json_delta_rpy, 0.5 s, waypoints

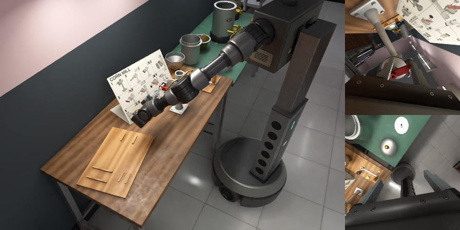R 400 -299 442, 0 0 -100, -42 -91 0, 110. L 405 525 186, 28 -96 0, 76 22 61, 46. Base. Camera -460 1299 1155, 51 -51 -69, -71 -70 -1

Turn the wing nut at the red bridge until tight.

{"right": {"position": {"x": -0.6, "y": -1.0, "z": 0.2}, "rotation": {"roll": 0.0, "pitch": -0.1, "yaw": 0.0}}, "left": {"position": {"x": -4.7, "y": -1.5, "z": 36.6}, "rotation": {"roll": -4.5, "pitch": 15.1, "yaw": -0.1}}, "base": {"forward": 0.1, "left": 0.0, "turn_left": 0.0}}
